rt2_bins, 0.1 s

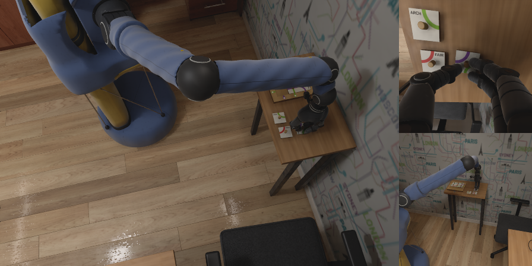R 583 -866 814, 0 0 -100, 95 -30 0, 11, tips 0 -18 177, 15 16 178, -15 16 178. Base. Camera 5 -1180 1994, 14 38 -91, 89 -45 -5

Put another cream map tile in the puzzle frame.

0 128 128 127 128 128 128 252 128 130 128 128 126 128 128 126 128 128 128 128
